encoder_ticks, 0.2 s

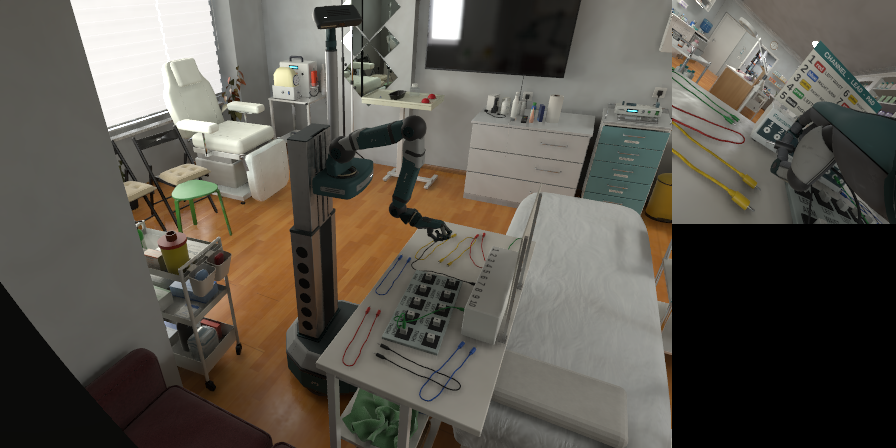R joints 7 60 133 -84 5, 535 -43 954, 56 -2 -83, 82 -18 55, 0, tips 18 36 106, 19 57 107, 6 45 63. Torso joints 798. Base. Camera 770 -1611 1915, -37 79 -49, 91 41 -3
2132,2735,3562,1092,2108,0,18,36,106,19,57,107,6,45,63,798,0,0,2048

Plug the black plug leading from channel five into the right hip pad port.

2208,2709,3525,1150,1960,0,19,47,100,21,47,102,6,44,63,798,0,0,2048
